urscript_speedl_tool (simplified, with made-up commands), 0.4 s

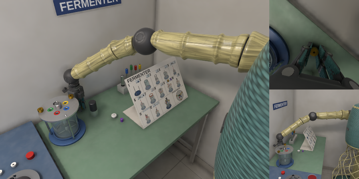R -364 760 854, 0 100 1, 47 -1 88, 23. Base. Camera 784, -1 59 80, 100 2 0

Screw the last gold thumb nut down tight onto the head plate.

speedl(in_tool([-0.002, -0.002, -0.027, 0.00, 0.00, -0.02]), a=5)
rq_move(254)
set_base([0.000, 0.000, 0.000])
